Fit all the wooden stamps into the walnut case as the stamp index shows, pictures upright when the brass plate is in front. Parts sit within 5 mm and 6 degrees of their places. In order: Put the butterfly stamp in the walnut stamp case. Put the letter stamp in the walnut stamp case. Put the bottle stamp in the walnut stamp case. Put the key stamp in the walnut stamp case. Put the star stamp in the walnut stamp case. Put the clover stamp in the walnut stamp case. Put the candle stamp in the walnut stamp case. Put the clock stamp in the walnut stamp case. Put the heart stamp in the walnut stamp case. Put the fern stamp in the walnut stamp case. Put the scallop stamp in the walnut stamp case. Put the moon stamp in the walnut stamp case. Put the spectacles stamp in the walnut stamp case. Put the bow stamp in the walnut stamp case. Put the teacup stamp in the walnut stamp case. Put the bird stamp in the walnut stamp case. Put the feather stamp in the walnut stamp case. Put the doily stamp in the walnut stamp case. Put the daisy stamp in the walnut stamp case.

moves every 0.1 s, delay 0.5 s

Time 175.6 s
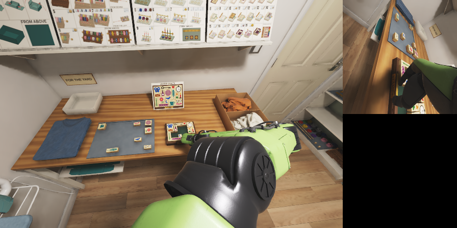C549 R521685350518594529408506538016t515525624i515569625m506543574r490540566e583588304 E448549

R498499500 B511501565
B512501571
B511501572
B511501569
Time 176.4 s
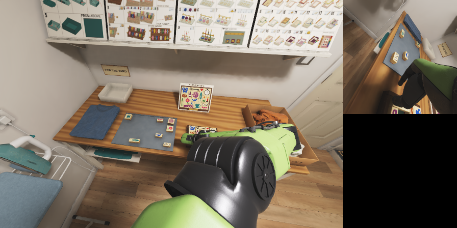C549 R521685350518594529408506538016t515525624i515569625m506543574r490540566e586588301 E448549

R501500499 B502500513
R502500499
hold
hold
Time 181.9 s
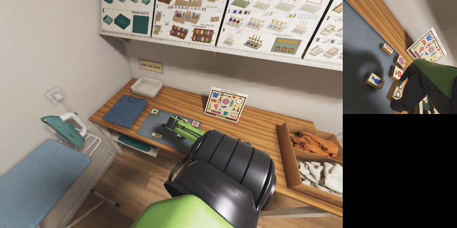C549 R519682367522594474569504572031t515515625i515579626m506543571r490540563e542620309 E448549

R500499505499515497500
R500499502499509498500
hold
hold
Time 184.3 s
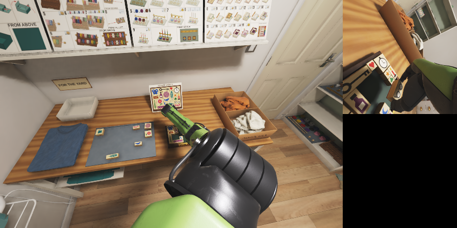C549 R519682373513592463597496525031t514515625i515579626m506543571r490540563e524616321 E448549

hold
R501500500
hold
hold
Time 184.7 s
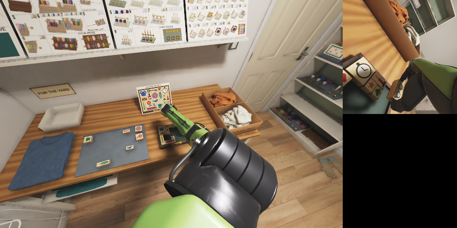C549 R519682373513592463597496525031t514515625i515579626m506543571r490540563e522616322 E448549

hold
R500507499501500501500
R500513498502500501500
R500514498501500501500t501502500
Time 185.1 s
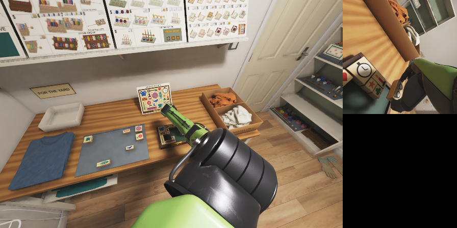C549 R519682373513592463597496525031t514515625i515579626m506543571r490540563e522616322 E448549

R500513499501500501500
R499511500501500502500
R499510500
R500509501500500501500
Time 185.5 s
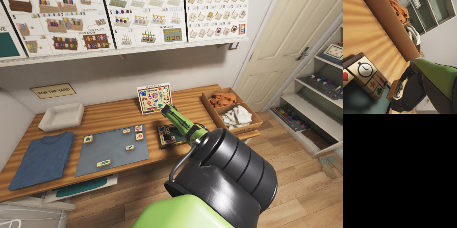C549 R519685372512593464597497525031t514515625i515579626m506543571r490540563e522617321 E448549

R500508501500500501500
R501506501500500501500
R501505500
R500503500
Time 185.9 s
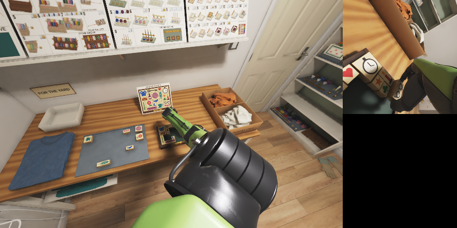C549 R519690372510593465597499525031t515515625i515579626m506543571r490540563e520617321 E448549

hold
hold
hold
Rt500501500i500499500
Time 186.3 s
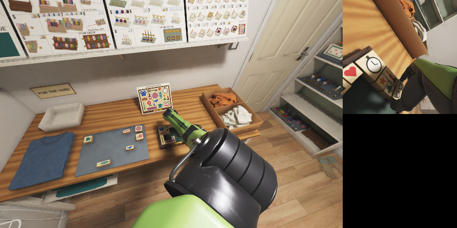C549 R519693373509593465597500525031t515515625i515579626m506543571r490540563e519616321 E448549

Rt500499500i500501500
Rt500498500i500502500
Rt500497500i500503500
Ri500503500
Rt500498500
Ri500502500
R500499500
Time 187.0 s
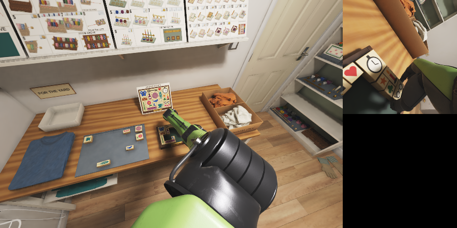C549 R519693373509593465597500525034t515513625i515581626m506543571r490540563e519617321 E448549

R500491500500500499500
R499483500501501498500i500499500m500500501r500500501
R497480501504503497500m500500502r500500502
R495482501507506498500
R493489502510509499500m500500502r500500502
R492497502512511500500
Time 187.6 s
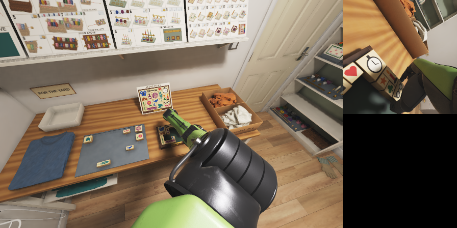C549 R519692373509593465597500525036t515512625i515583626m506543571r490540563e519617321 E448549

R491500502513512500500
R491500502513511501500
R492499502511510501500
R493500501510510501500
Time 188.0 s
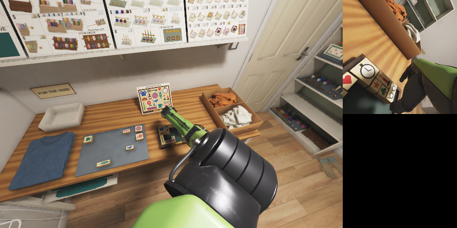C549 R516685374509597476599494514036t515512625i515582626m506543574r490540565e522617320 E448549

R493500502508508501500
R495500501506506501500
hold
R499500500501501500500
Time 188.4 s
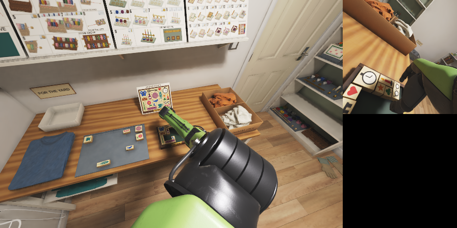C549 R513685375506599491600494498036t515512625i515582626m506543574r490540566e522618319 E448549

hold
hold
B501500501
B505500508
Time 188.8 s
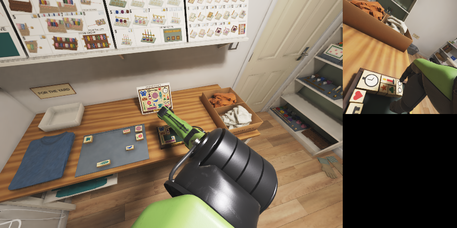C549 R511685376505600500599495489036t515512625i515582626m506543574r490540566e521619318 E448549

B514500522
B525501539
R496501501 B534502553
B540502562
B545503566
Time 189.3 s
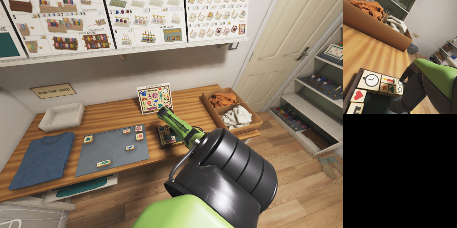C549 R511685376504600500599496488036t515512625i515582626m506543574r490540566e520619319 E448549

R500499499 B546503570
B545503568
B541502562
R500499499 B535502553
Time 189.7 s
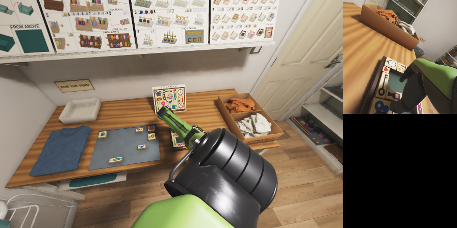C549 R511685376504600500599496488036t515512625i515582626m506543574r490540566e520619318 E448549

B527501542
B518501526
R503499499 B508500511
R503500499
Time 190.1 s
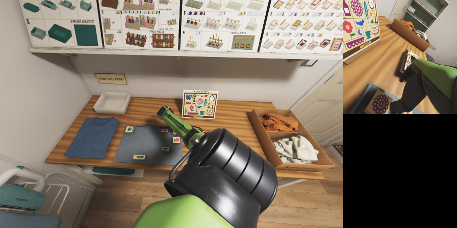C549 R511685376505600500599495488036t515512625i515582626m506543574r490540566e525619316 E448549

hold
hold
hold
hold
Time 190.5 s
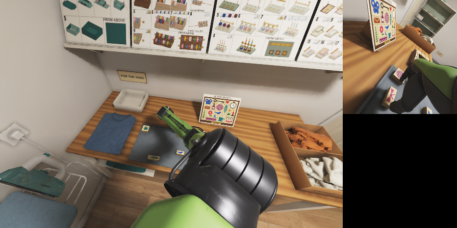C549 R512685376505600500599495488036t515512625i515582626m506543574r490540566e522619318 E448549

hold
R501499500
hold
hold
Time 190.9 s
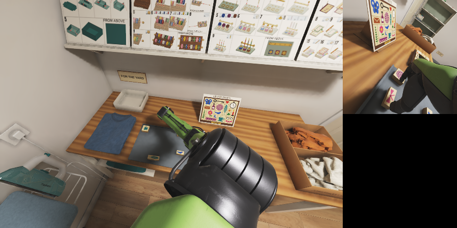C549 R511685376505600500599496488036t515512625i515582626m506543574r490540566e521619318 E448549

R501508499t500499500i500501500
R502516498500500501500
R501519498500500502500
R501519499500500502500
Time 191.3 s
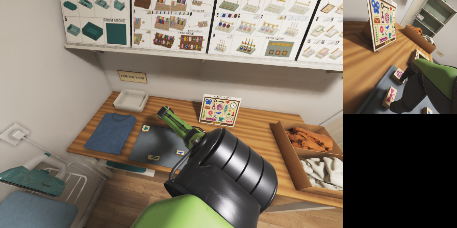C549 R511685376505600500599495488036t515512625i515582626m506543574r490540566e521619318 E448549

R500517499500500502500
R499513500500500502500
R499507500
R500502500
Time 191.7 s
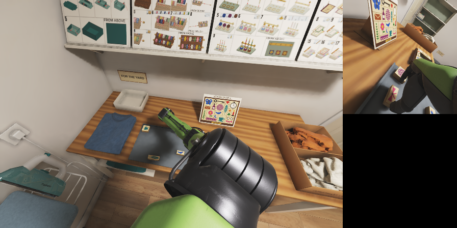C549 R512691376503600500599497488037t515511625i515583626m506543574r490540566e519619318 E448549

hold
hold
hold
Rt500503500i500496500
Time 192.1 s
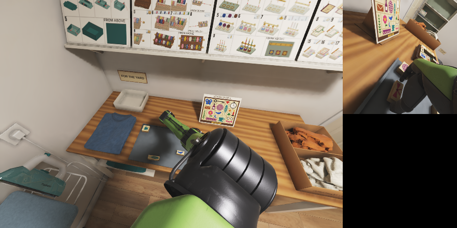C549 R512696376501600500599499488037t515511625i515583626m506543574r490540566e517619318 E448549

Rt500504500i500495500
Ri500495500
Rt500504500i500495500
Ri500494500
Rt500501500i500498500m500500499r500500499
R500499500m500500498
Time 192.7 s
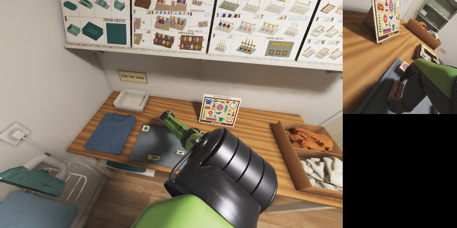C549 R512696376501600500599499488035t515512625i515581626m506543574r490540566e517619318 E448549

R500491500500500499500r500500498
R500481499500499498500t501504499i501497499m500500498
R500471498501497497500
R503467495501495497500t500503500
R507476489501490498500i500497500
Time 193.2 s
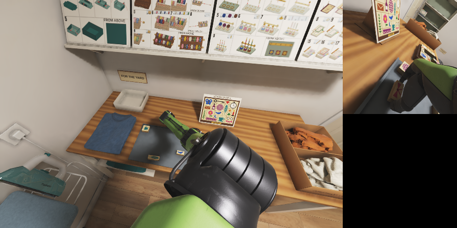C549 R512696376501600500599499488031t515514625i514577626m506543573r490540565e517619318 E448549

R510488484501485499500
R512497482500482500500
R512499483500482500500
R509500485499484500500
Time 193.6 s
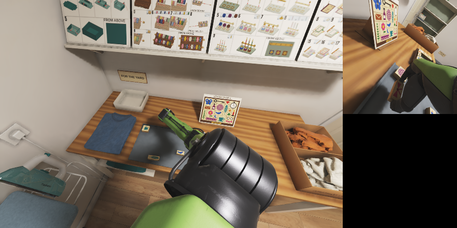C549 R513683374505600502600495494031t515514625i515577625m506543571r490540564e524620316 E448549

R507500487499486500500
R506501490499488500500
R504501492499491500500
R502500495499495500500
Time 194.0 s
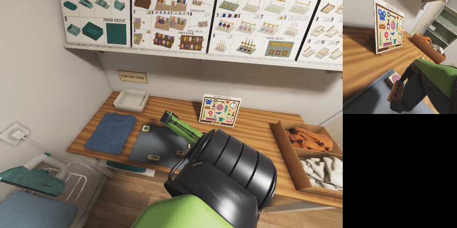C549 R518681367505600503598495520031t515514625i515577625m506543571r490540564e539621308 E448549

hold
hold
hold
B499500497
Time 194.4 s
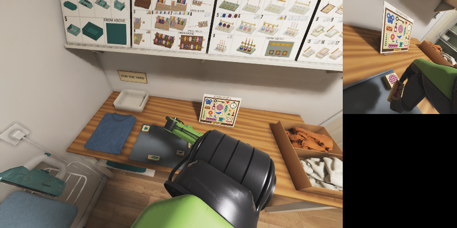C549 R520682363504600502593495536031t515514625i515577625m506543571r490540564e548620304 E448549

B496500487
B492500473
R502500499 B487500458
B483501446
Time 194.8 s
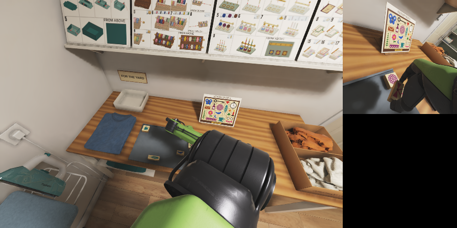C549 R520682363504600502593495536031t515514625i515577625m506543571r490540564e548620303 E448549

B481501437
R502500499 B479501431
B477502427
B476502425
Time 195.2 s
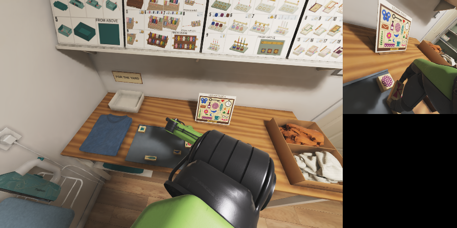C549 R520682362504600502593495536031t515514625i515577625m506543571r490540564e546620305 E448549

B477502427
B479501433
B481501440
R498499500 B484501449
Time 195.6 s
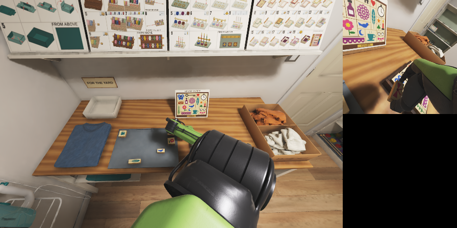C549 R521682362504600502593495536031t515514625i515577625m506543571r490540564e545620305 E448549

B488501461
B493501476
R498500501 B497500490
hold
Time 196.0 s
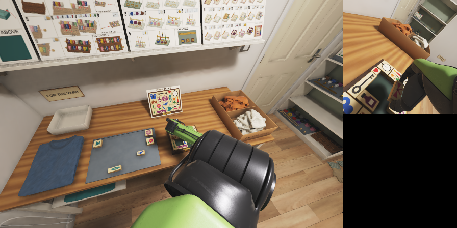C549 R520682363504600502593495536031t515514625i515577625m506543571r490540564e548620303 E448549

hold
R500499500
hold
hold
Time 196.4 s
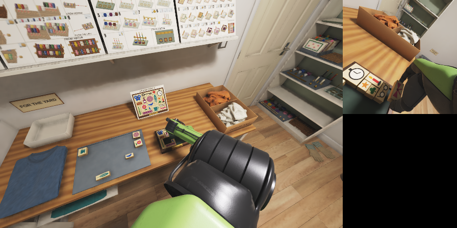C549 R520682363504600502593496536031t515514625i515577625m506543571r490540564e548620304 E448549

hold
R501507499500500501500
R503513498
R503514498500501502500
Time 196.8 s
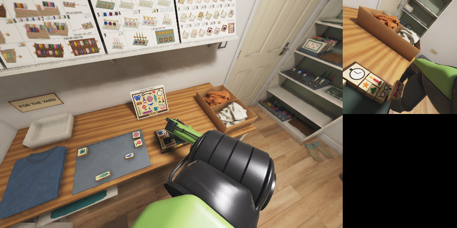C549 R520682363504600502593495536031t515514625i515577625m506543571r490540564e548620303 E448549

R501513499
R499511501499500502500
R498510502
R499509501
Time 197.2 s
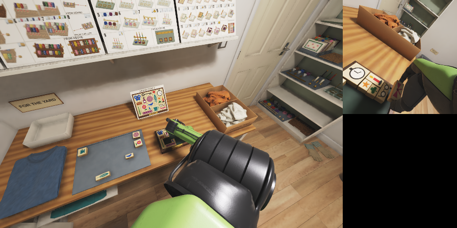C549 R521684362503600502593496536031t515514625i515577625m506543571r490540564e548621303 E448549

R501508500500500501500
R501506500
R501505500
R500503500
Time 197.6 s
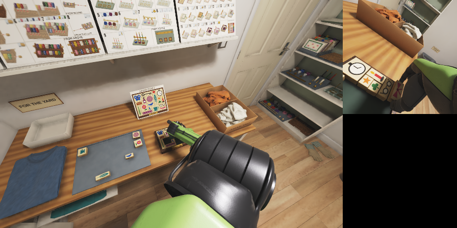C549 R521690363501600501593499536031t515514625i515577625m506543571r490540564e547622302 E448549

R499501500500500500500
hold
hold
Rt500502500i500498500
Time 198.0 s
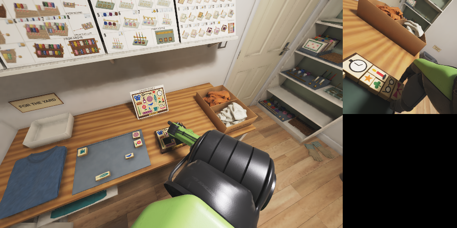C549 R521693363500600501593500536031t515514625i515577625m506543571r490540564e546622302 E448549

Rt500501500i500499500
Rt500499500i500501500
Rt500498500i500502500
Rt500496500i500503500
Rt500497500
Rt500499500i500503500m500500501r500500501
Rm500500502
R500498499r500500502
R500490499501500499500m500500502
R500482500501498498500
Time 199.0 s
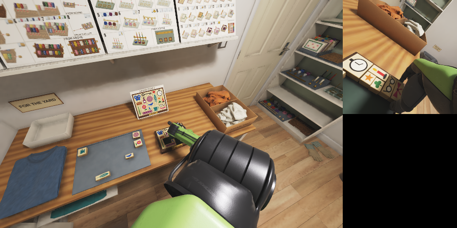C549 R521693363499600501593500536036t515511625i515581625m506543571r490540564e546622302 E448549

R502481501500491498500
R505485502499483498500
R507491504498475498500
R508497505498470498500
R508500504497468497500
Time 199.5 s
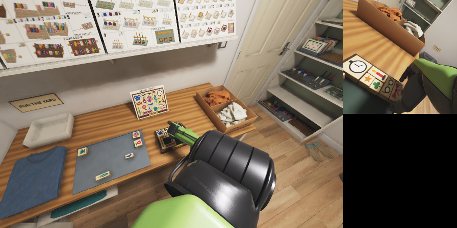C549 R521689363501600502593499537036t515511625i515582625m506543574r490540566e548621302 E448549

R507500504497468496500
R506500504497468495500
R506500503497468495500
R507501503498468494500
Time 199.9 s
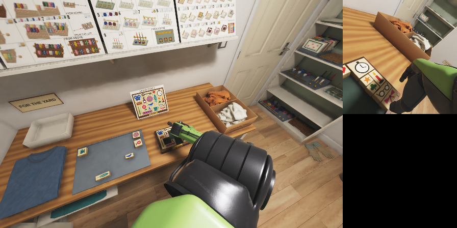C549 R524685364505600500571497571036t515511625i515582625m506543574r490540566e558616301 E448549

R507500503498468494500
R506500503498469493500
R506500503499469493500
R506500503499469493500
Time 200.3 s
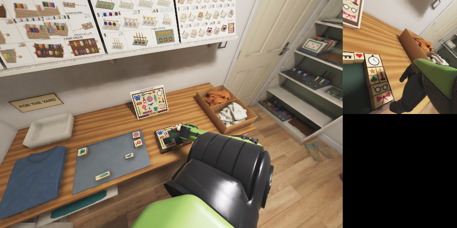C549 R527685366512599499535497594036t515511625i515582625m506543574r490540566e568608302 E448549

R507500502499468493500
R507501502499469494500
R507500502500470495500
R506500502500472495500
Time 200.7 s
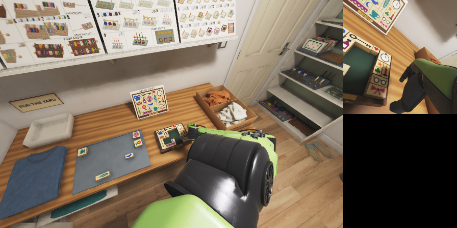C549 R531685368523597506481499598036t515511625i515582625m506543574r490540566e575599304 E448549

R506500502500475496500
R505500501501480497500
R504500501501484498500
R502500500500491499500
